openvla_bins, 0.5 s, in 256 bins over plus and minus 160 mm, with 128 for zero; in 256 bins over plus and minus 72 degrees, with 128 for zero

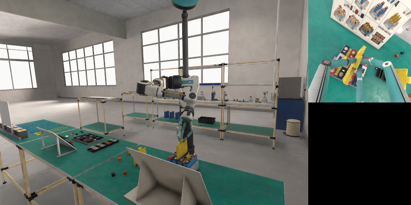R 179 252 1114, -29 90 -34, -81 -5 58, 6, tips 0 -16 199, 5 3 198, -5 3 198. Base. Camera 622, -4 -99 -14

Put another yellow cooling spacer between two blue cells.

128 150 131 128 128 128 15 128 128 128 128 128 128 128 128 128 128 128 128
